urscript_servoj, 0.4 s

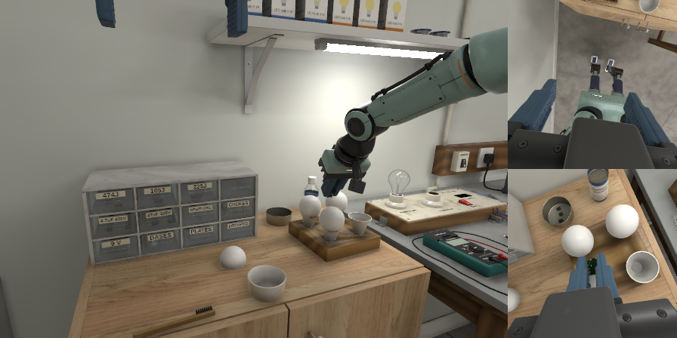R joints -9 41 -12 69 -31 30 28, 634 -230 153, 59 -11 -80, -18 -98 0, 14. L joints -24 8 4 66 -22 109 20, 323 167 442, 0 0 -100, 0 -100 0, 94. Torso joints 318. Camera 46 206 380, 90 -36 -25, -36 -93 1
servoj([-0.1612, 0.7235, -0.2135, 1.2074, -0.5495, 0.5203, 0.4892]) # right
rq_move(218) # right
servoj([-0.4238, 0.1353, 0.0714, 1.1539, -0.3901, 1.8983, 0.3570]) # left
rq_move(0) # left
set_torso([0.318])

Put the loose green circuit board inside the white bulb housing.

servoj([0.0117, 0.6829, -0.1761, 1.3003, -0.5188, 0.3952, 0.3740]) # right
rq_move(228) # right
